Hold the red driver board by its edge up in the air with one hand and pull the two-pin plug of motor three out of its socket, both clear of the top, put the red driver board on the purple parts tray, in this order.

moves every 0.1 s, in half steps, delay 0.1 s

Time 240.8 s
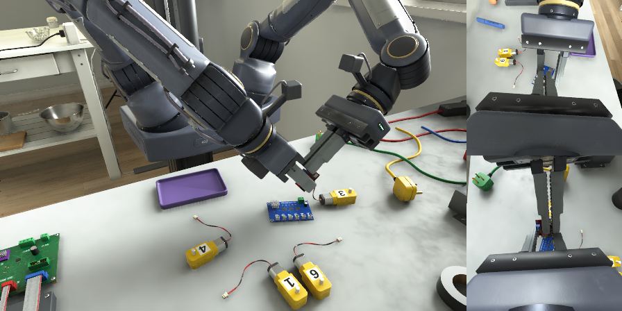C532 R529584360562576517537490408029e436496384 L527574357431563466463509592004e562503448

hold
hold
R478502514499502510500
R455504527496502520500e497470530 L498500504
R430502532495504524500e484462538 L492506513502498498500
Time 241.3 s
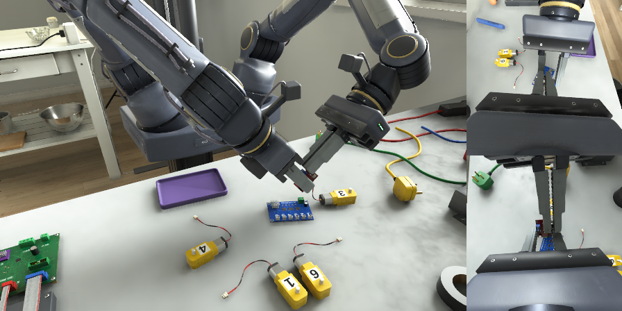C532 R527584361560578517537492407029e436494386 L527574357431563466463509592004e562503448

R408504528495504524500 L487516523506496499500
R395502524495504524500 L480532536506494499500
R391502520497502524500 L473546543506494499500
R390500516497502524500 L475550542506496499500
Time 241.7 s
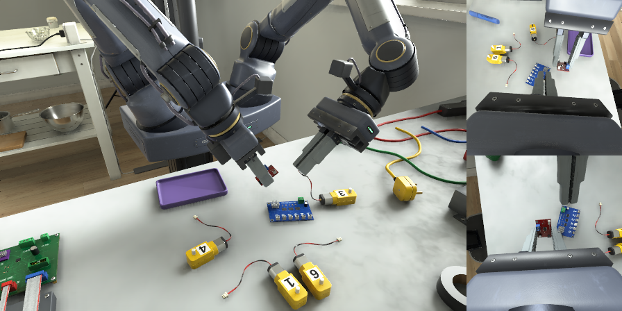C532 R508585367546588512535494407029e430486396 L524578362432565466461506592004e562501450

R390502512495504524500 L480548532508496499500
R396500509495504524500 L487540523508496499500
R409500508497504524500 L492528513506496499500
R429500504497504524500 L497514506504496498500
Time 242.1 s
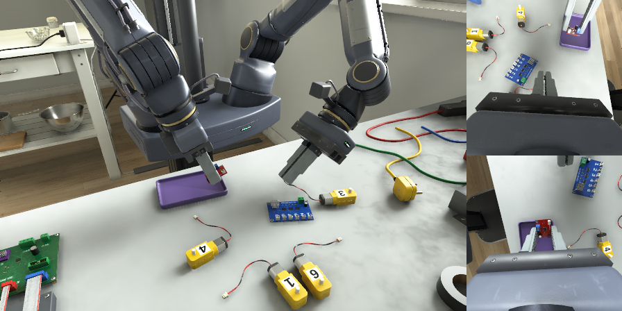C532 R484585370531595508533497406029e423479407 L520589369434567468457502590004e563501450

R447500502495504524500 L498504504502498498515
R472498501
R490498501499500506500
hold
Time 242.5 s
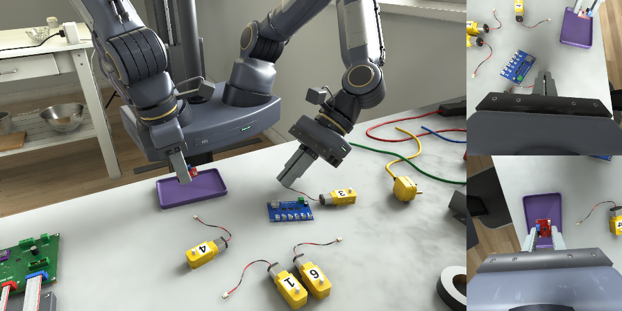C532 R473586370517598505531500405029e421477411 L519591369435569468456500590004e562501449

hold
hold
hold
hold
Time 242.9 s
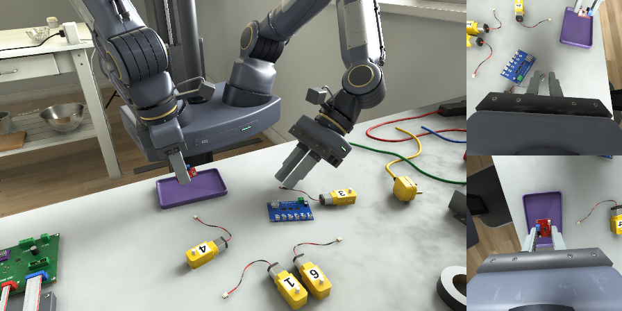C532 R473586370516599506531501405029e422477411 L520591369435569468456500590019e562501449

hold
hold
R502504502498500504500 L511476509
R502512502495500508500 L526454517
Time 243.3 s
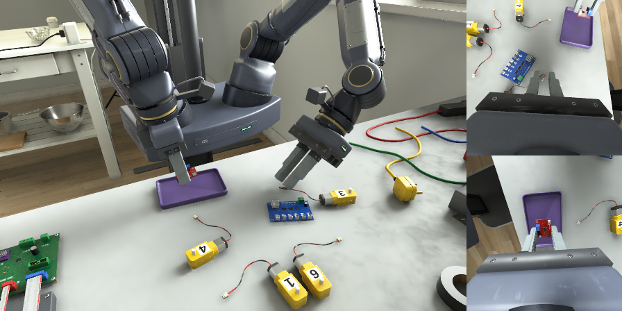C532 R473586370516599506531501405029e422478411 L520591369435569468456500590019e562501449

R504520504495500509500 L547444529
R504526504497500510500 L562442539
R502524504497500510500 L569446546
R500520502495500511500 L573454548
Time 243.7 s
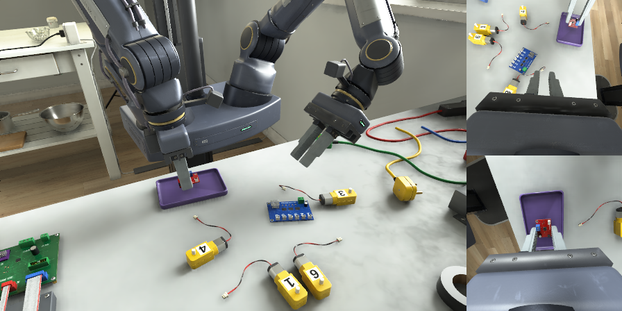C532 R473590371509600503531500405029e426478408 L529580375435569468456500590019e563494458

R498512502495500511500 L568464544
R498506502497500510500 L556472536
R496502500497500506500 L530484521
hold
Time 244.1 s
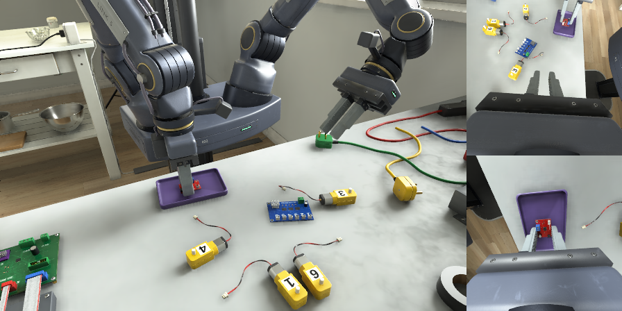C532 R473593371501600500531500405029e430479406 L544571384435569468456500590019e566490468

R500498502 L498498502
hold
R500498502
hold
R498498502500500500513
hold
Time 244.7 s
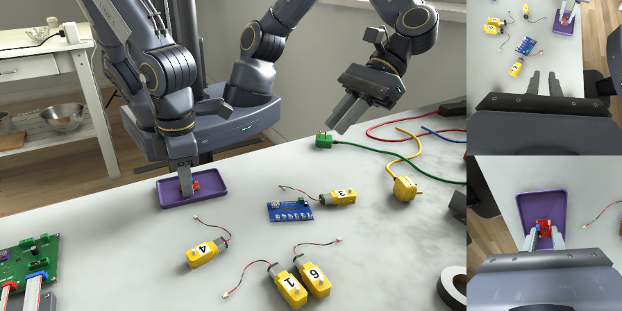C532 R473593371500600500531499405029e430479406 L545571385435569468456500590019e566490469

R500500502
hold
hold
hold
R498488502500500498500
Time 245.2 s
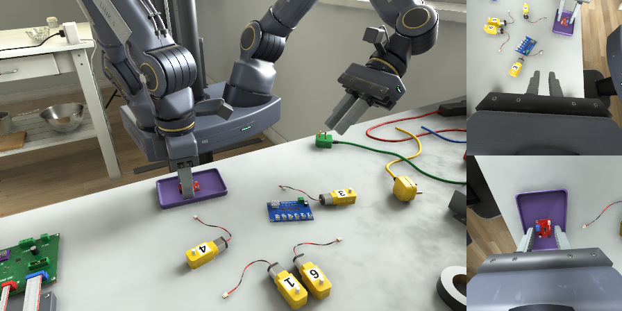C532 R473593371500600500531500405042e431479406 L545571385435569468456500590019e566490469

R498472502501500494500
R492452501500500486500
R484434502499500474500
R472428503498500464500
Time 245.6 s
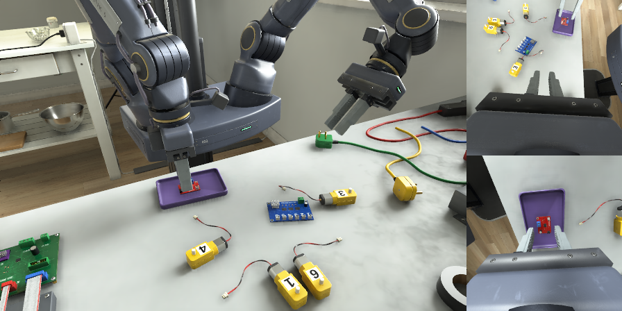C532 R472588371506600500531498405042e425477411 L545571385435569468456500590019e566490469

R457432503498500462500
R451444505498500462500
R455460503498500462500
R470476503499500470500
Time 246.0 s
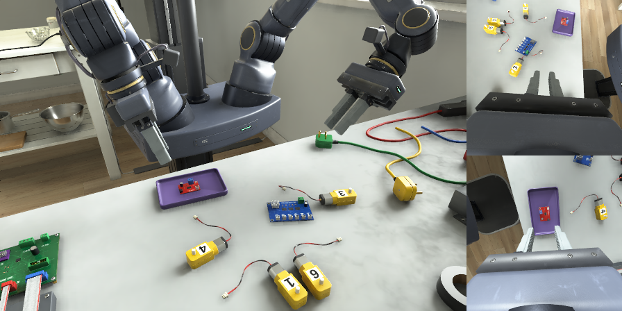C532 R464573371533594498529488405042e410474428 L545571385435569468456500590019e566490469

R488488501
hold
hold
hold
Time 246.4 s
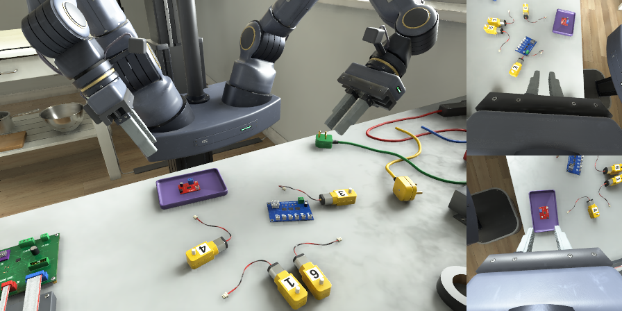C532 R460570371546589497527483405042e408474433 L545571385435569468456500590019e566490469

hold
hold
hold
hold
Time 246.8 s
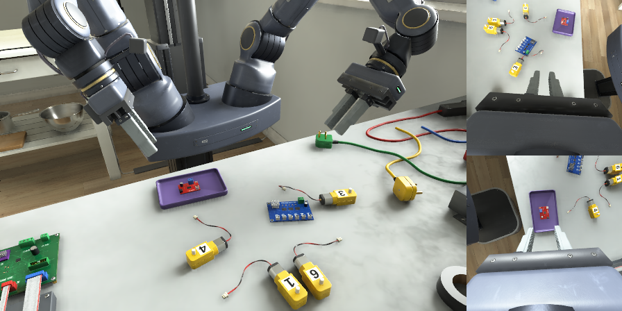C532 R460570371546589498527484405042e409474433 L545571385435569468456500590019e566490469

R498498502
hold
hold
hold
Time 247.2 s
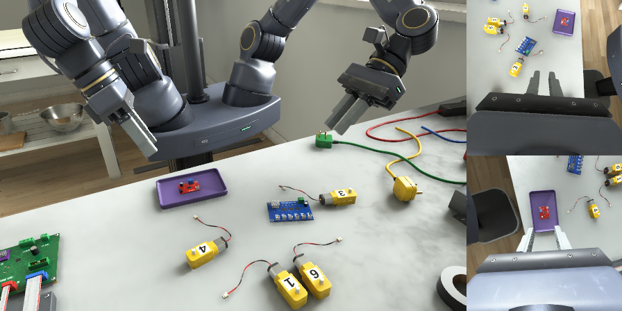C532 R460570371546589498527484405042e409474433 L545571385435569468456500590019e566490469

done
